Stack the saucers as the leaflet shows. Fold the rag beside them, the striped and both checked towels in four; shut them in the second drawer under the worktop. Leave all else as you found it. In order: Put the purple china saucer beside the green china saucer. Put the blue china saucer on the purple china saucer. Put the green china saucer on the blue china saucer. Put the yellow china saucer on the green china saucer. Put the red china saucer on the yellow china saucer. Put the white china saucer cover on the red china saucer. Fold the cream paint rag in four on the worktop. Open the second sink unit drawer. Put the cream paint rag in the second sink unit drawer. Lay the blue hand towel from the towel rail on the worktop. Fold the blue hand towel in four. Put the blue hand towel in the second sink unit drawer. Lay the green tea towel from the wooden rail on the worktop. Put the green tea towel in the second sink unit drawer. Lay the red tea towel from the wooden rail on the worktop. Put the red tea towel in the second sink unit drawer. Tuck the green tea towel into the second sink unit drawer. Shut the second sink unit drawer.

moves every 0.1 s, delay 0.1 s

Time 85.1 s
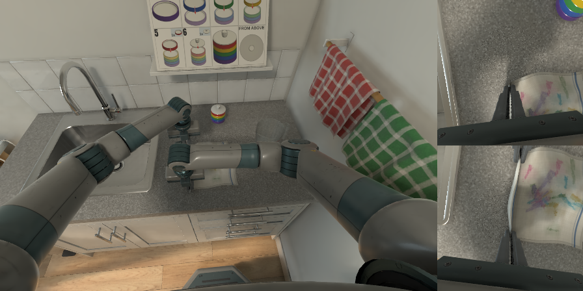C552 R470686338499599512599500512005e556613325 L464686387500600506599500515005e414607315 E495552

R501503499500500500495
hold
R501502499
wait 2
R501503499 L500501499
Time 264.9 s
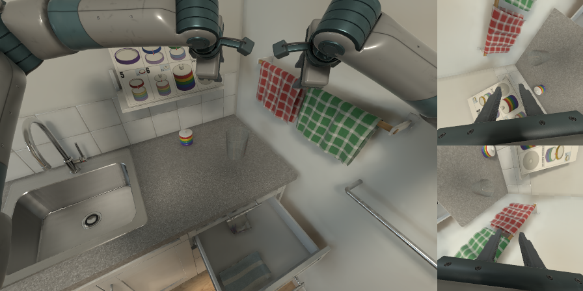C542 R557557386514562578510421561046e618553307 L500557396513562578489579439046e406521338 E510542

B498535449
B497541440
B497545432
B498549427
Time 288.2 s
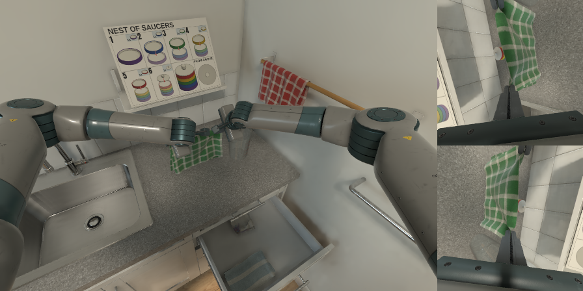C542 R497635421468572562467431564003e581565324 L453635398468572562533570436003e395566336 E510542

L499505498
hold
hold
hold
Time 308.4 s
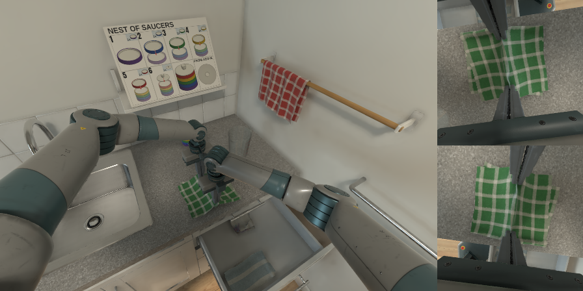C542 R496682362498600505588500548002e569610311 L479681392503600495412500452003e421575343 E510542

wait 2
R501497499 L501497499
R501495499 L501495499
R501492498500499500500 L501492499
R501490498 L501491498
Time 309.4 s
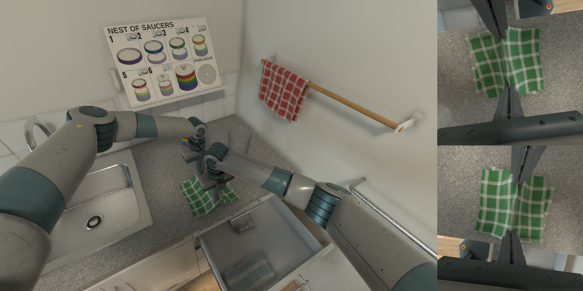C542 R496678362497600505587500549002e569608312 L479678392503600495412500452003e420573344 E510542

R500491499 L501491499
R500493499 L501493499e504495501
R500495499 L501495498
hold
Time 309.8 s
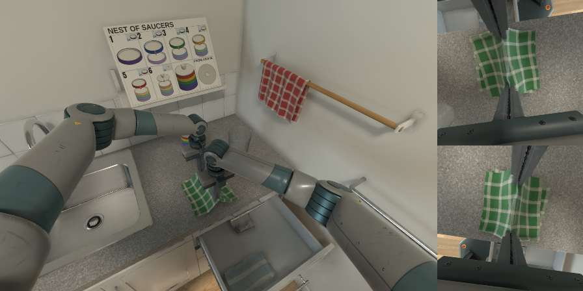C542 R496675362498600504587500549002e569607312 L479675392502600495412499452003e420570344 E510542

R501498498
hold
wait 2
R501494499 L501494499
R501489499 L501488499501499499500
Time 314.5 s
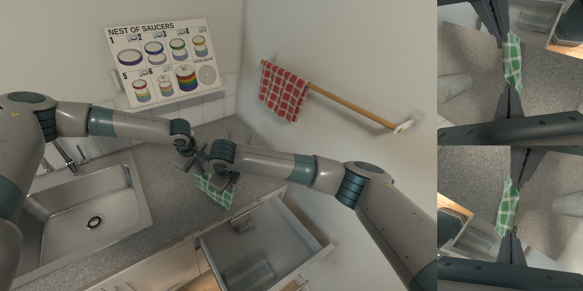C542 R511656359510595531550468581002e588593316 L483656376519595526451532419003e394561337 E510542

R523500492507479495500 L510501470508479495500
R523503490507479496500 L513502468507478495500
R522506489505478497500e537492488 L516505466506478497500
R523509487504477498500 L519508463504477498500
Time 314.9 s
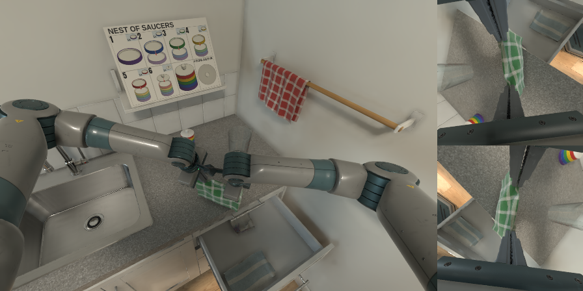C542 R518656357507591541527459587002e599591312 L486656366516591538473541413003e397568337 E510542

R523511487503477499500 L522511461503477499500
R523513486502477500500 L523513459502477500500
R523514485502477501500 L524514459502477500500
R523514484502477501500 L523514459502477501500
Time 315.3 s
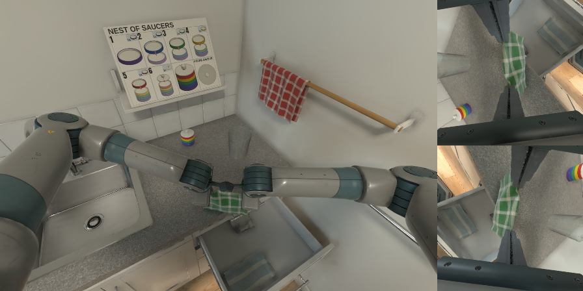C542 R526660353497590544503456590002e612590306 L493660354506590544497544410003e411579340 E510542

R522514484502477501500 L523514458502477501500e559538502
R520516486502477500500 L521516460502477500500e558538497
R518520488502478500500 L519520464503478500500
R513528493502482501500 L514528473503482501500
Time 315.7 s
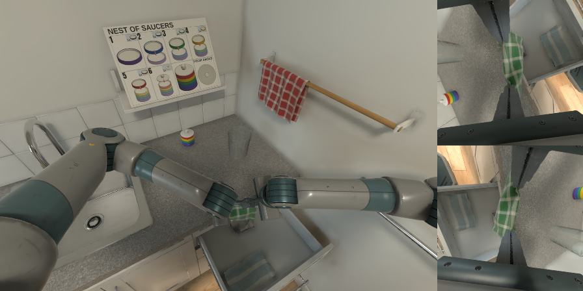C542 R532666349484589544480454586002e624588298 L500665341494589546520546414003e429592340 E510542

R508536498502486501500 L510536482503486501500
R503543502503490501500 L506543490503490501500
R500547504503491501500 L503547494503491501500
R499549505503492501500e494523492 L501549496503492501500e515529484
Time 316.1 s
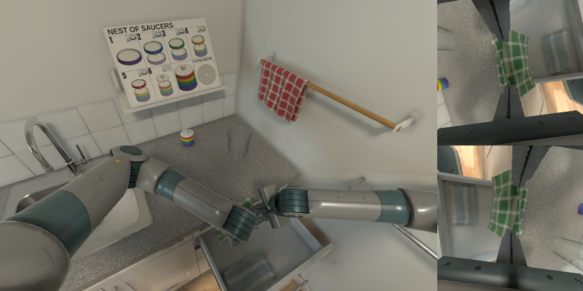C542 R535678348477587543467451581002e627594293 L504678336485587547533549420003e438605335 E510542

R498549506504492502500e492523494 L501550497503493501500e515528484
R498549506504493502500 L501550498504493501500e514527483
R497549506504493502500 L500550500504494501500e513527482
R496549507505496502500 L497549503505496502500e513525482
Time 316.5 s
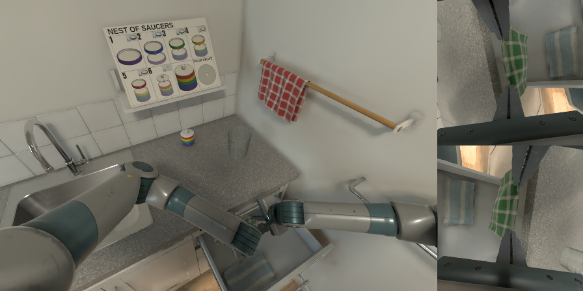C542 R535694351471585544461448576002e624601291 L504695335479585549539553425003e443614329 E510542

R495549509507498503500 L495548507506498502500e512523482
R493548510508499504500 L493548509507499503500e513523482
R492547511509500504500 L493547511508500503500e514522481
R492546514509500504500 L492546513508501504500e515521481
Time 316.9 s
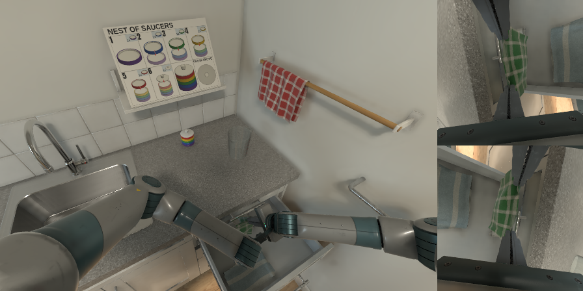C542 R533711354466581548461441571002e619614286 L503711338475580554539559430003e447622323 E510542

R490544516508501504500 L490544516508501504500e514520481
R489540518508501504500 L489539518507501504500
R488534519507500504500 L488533519507500503500
R490527516506500503500 L489526517506500502500
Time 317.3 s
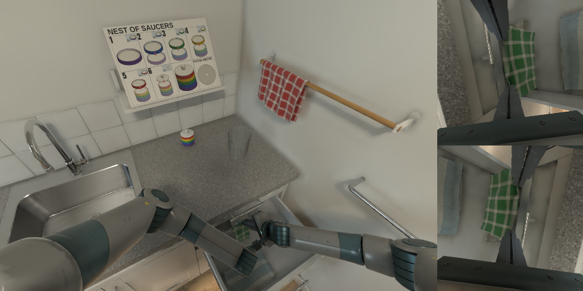C542 R530726360463575555464434565002e609627281 L500726343471574561536567435003e452628317 E510542

R492519513505501502500 L491519513505500502500
R495511508 L494512508
hold
hold
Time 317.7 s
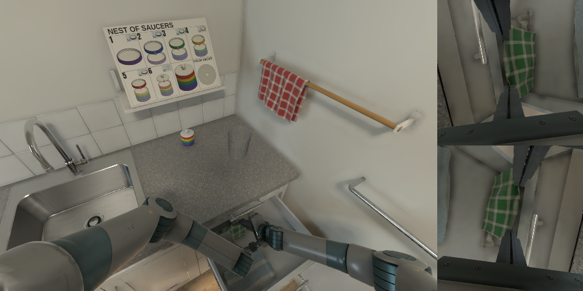C542 R528732364461571559466430562002e603632278 L498732348469570564534571439003e454631314 E510542

R499499499501500500500
R499499499
hold
hold
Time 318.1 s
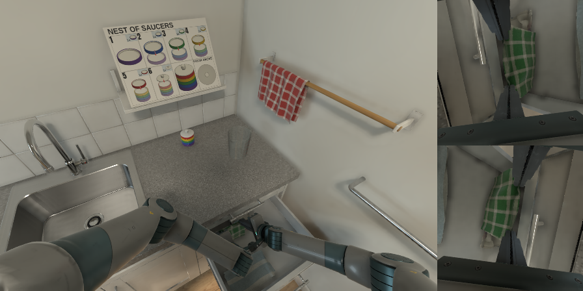C542 R527733364461571559466429562002e603633278 L498732348470570564534571438003e454631314 E510542

R500499500
hold
L498499500
hold
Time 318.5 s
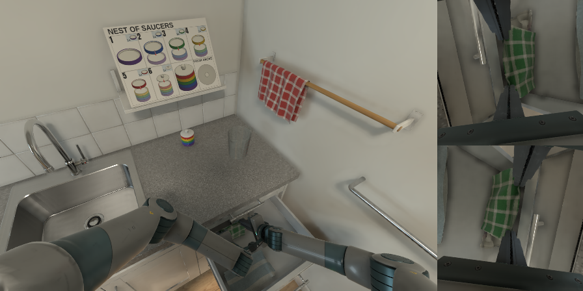C542 R528733364461571559466429562002e603633278 L498732348469570564534571438003e454631314 E510542

hold
hold
hold
hold
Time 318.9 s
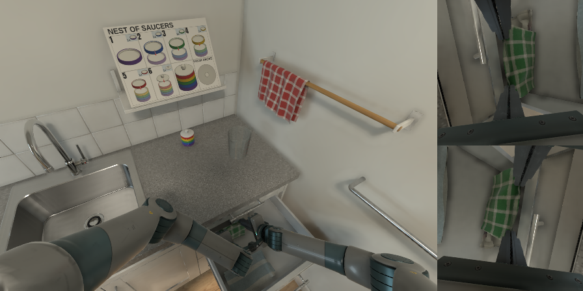C542 R528733364461571559466429562002e603633278 L497732348470570564534571438003e453631314 E510542

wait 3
R500499495 L500500495500500499500
R501500490499500499500 L501501490499500499500
R503501484498500499500 L503502484498500498500
R503502481497500498500 L504502480497500498500
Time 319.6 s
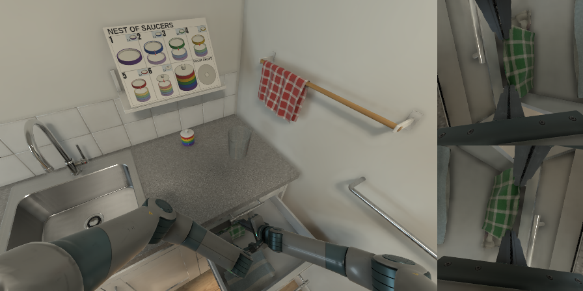C542 R528733362462571559465430562002e604633277 L498733345470571564535570438003e453631314 E510542

R504504479496500498500 L504504479497500498500e500502497
R504506479496500498500 L504506479496500498500e501502497
R505509481496500498500 L505509481496500497500
R505512483496499498500 L505512482495500497500
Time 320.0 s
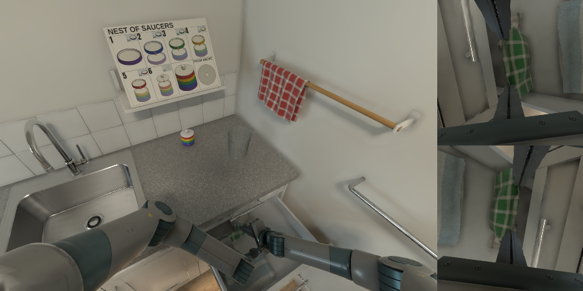C542 R530735356463575556464434565002e607632276 L499735339472575561536566435003e453632313 E510542

R505515484495499497500 L505515484495500497500
R505516485495500497500 L505516485495500497500
R505516485495500497500 L505517485496500497500
R505517485495500497500 L506517484496500497500
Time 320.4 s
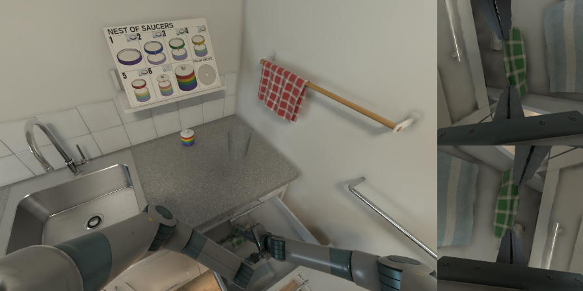C542 R531740351465578551462438569002e606632276 L501740334475579556539562431003e453635310 E510542

R506517485495500497500 L506517485495500497500
R507517485495500497500 L507517485495500497500
R507517485495500497500 L506517485495500497500
R507517485495500497500 L507517485495500497500e505505493
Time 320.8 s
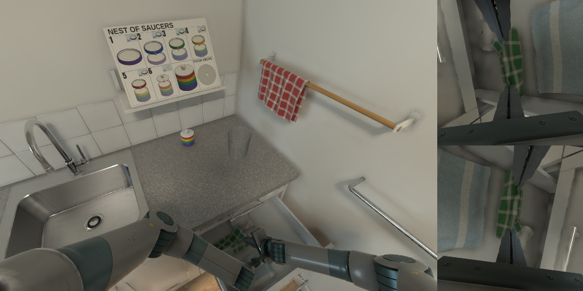C542 R534746346468582547460443572002e605632277 L504746329477582552540557428003e454637307 E510542

R507516485495500497500 L507517485495500497500e506504494
R507516485494500497500 L507517485494500497500e506504493
R507516485494500497500 L507517485494500497500
R507516486494500496500 L507516485494500497500
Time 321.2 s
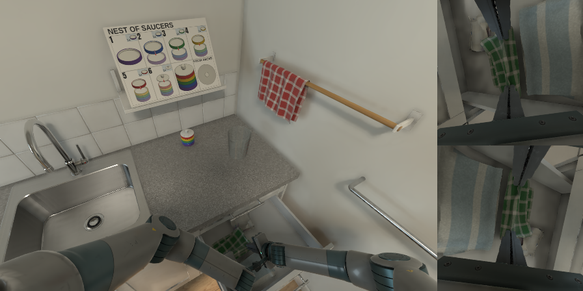C542 R536752341470586542458449575002e603632279 L506752325480586547542551425003e456639304 E510542

R507515486495500497500 L507515486495500496500
R506513488496500497500 L506513488496500497500
R505511489496500498500 L504511490497500497500
R503508492497500498500 L503508492497500498500
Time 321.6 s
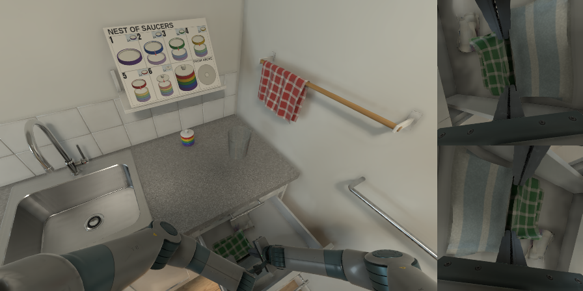C542 R538757337473589537457454578002e601632280 L508757321482589542544546422003e457641301 E510542

L502505495
R501502497 L501502497
hold
hold
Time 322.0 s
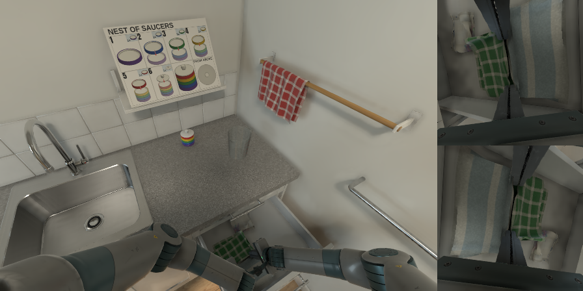C542 R539758336474590536456456578002e600632281 L509759320483590541544544422003e457641300 E510542

hold
hold
hold
R498500499
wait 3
R499498499500500500510 L499499499500500500510
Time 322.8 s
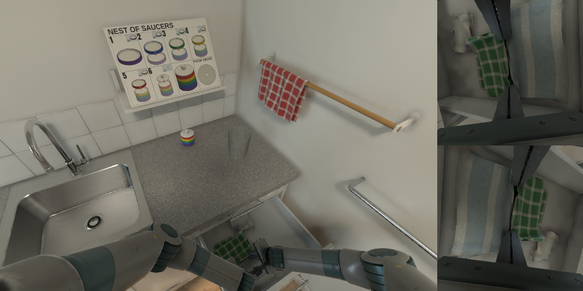C542 R539759336474590536456456579002e600632281 L509759320483590541544544422003e457641300 E510542

R499498499500500500518 L499498499500500500517
hold
R500498500 L500498500
hold
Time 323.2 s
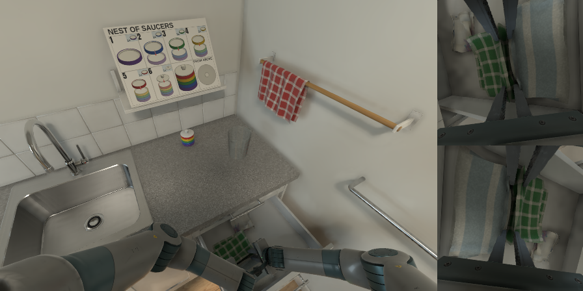C542 R539758336474590536456456579020e600632281 L509758319483590541544544422020e457641301 E510542

hold
R499498499
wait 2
L499499499
hold
R501495498499500499500 L500495498499500499500
R502489496497500498500 L501488496497500498500
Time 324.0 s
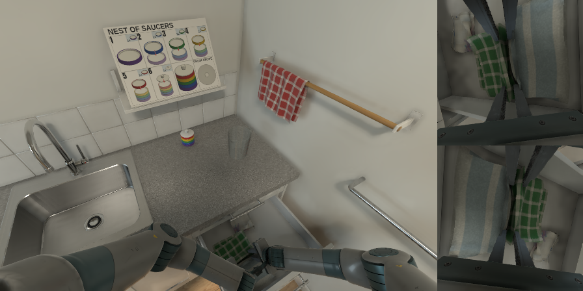C542 R539758336474590535456456579020e601632281 L509758319483590541544543422020e457641301 E510542

R504480497496500497500 L501480496496500498500
R505473501495501496500 L499473498494500498500e483485523
R505468507496501496500 L495468502494500499500e481482527
R504466514497501496500 L490466508495500500500e480480528
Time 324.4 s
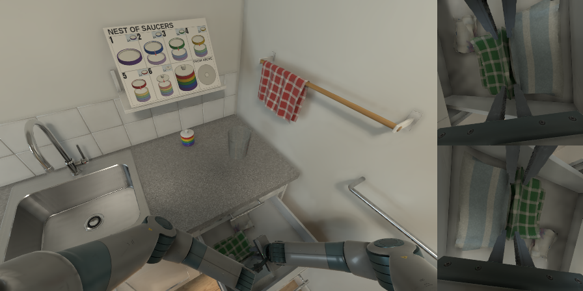C542 R540750337478592532455461581020e604625286 L509750319486592535545538419020e452637307 E510542

R503467520498501496500 L486467511496499501500e479480526
R503467524498501496500 L484467515497499501500e479480524
R502470523499501497500 L485470514497499501500e482481521
R502476519 L488476511498499501500
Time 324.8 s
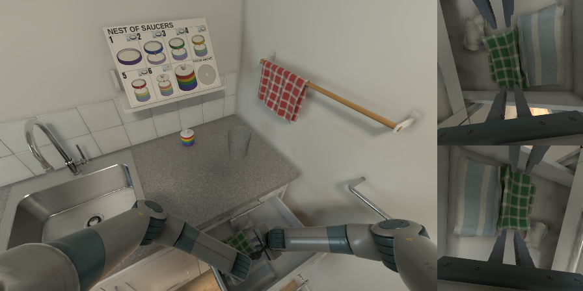C542 R542740344482594530455465582020e606616294 L505740323485594532545535418020e445631315 E510542

R500484511500500498500 L492484507498499501500
R500491506
L498496501
hold
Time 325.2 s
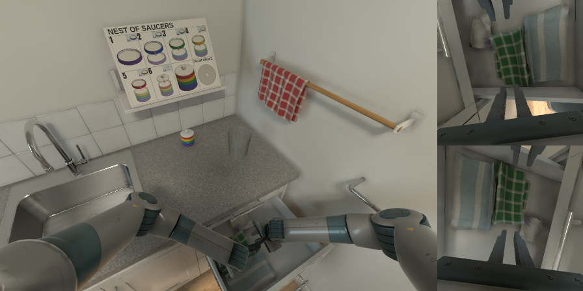C542 R542736347484594530454466582020e606613296 L503736325484594530546534418020e442628318 E510542

hold
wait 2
R499487500502501501500 L497486501503501501500
R499473500504503502500 L494472503505503502500
R500456501507505504500e529488490 L490454506508505504500
